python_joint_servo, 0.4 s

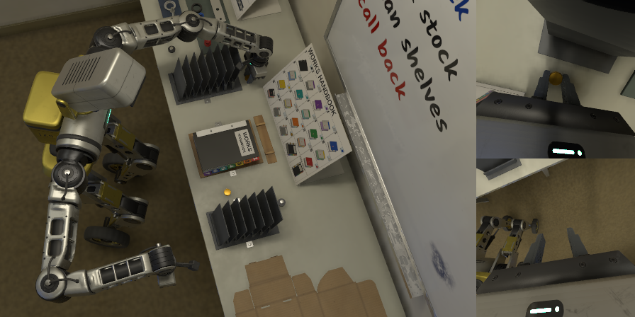R joints 84 86 -76 111 -87 99 6, 355 -414 247, 0 0 -100, 34 -94 0, 44. L joints 68 39 -89 36 95 -80 -156, 504 410 14, -19 -9 -98, -47 88 0, 24. Torso joints 398. Base. Camera 501 -643 1916, 1 35 -94, 99 15 6
right.servo_j([1.472, 1.503, -1.318, 1.944, -1.520, 1.719, 0.102])
right.gripper.move(0.044)
left.servo_j([1.192, 0.685, -1.555, 0.636, 1.664, -1.395, -2.729])
left.gripper.move(0.024)
torso.move(0.398)
base.move(0.000, 0.000, 0.000)

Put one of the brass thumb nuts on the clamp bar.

left.servo_j([1.246, 0.756, -1.544, 0.765, 1.646, -1.452, -2.663])
left.gripper.move(0.000)
